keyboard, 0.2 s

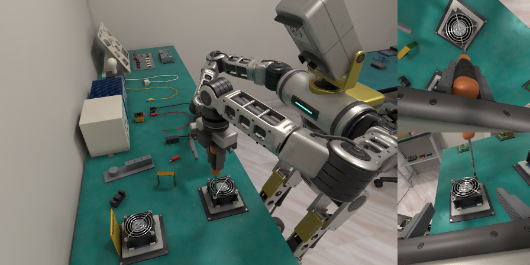R 30 568 654, 23 38 -90, -97 0 -25, 110. L 30 477 511, 0 100 0, 57 0 -82, 29. Base. Camera 694, -2 59 81, 100 3 0

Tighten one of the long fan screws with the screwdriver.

L> e12 x29
